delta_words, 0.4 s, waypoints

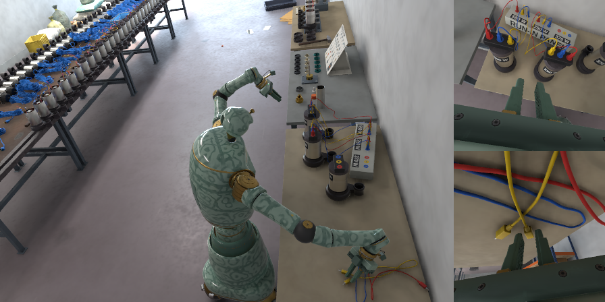R 290 1400 840, -52 81 -25, 43 0 -90, 20. L 124 1041 1769, 64 77 -9, -13 -1 -99, 20. Base. Camera 1428, -10 61 79, 99 17 0

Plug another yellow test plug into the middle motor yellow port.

R left 7 down 15 near 4 tipaway 0 L right 0 B500500500
